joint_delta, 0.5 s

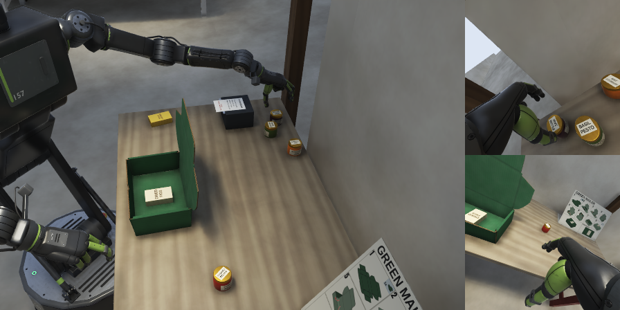R joints 96 59 -115 95 111 -29 -13, 524 -233 150, -4 19 -98, 80 60 8, 96, tips 15 -12 123, 24 105 125, 7 107 125, -10 40 66, -21 39 60. L joints 34 53 -15 59 25 -53 38, 554 657 112, 14 13 -98, -68 -70 -19, 78, tips 15 0 124, 24 -93 126, 6 -93 126, -10 -40 66, -21 -39 60. Torso joints 447. Base. Camera 1138 -508 989, -42 62 -67, 82 57 1

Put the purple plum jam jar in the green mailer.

Rt500500500i500501500m500499500r500500500l500500500 L493456494382484616482499t500500500i500500500m500500500r500500500l500500500 B500500500
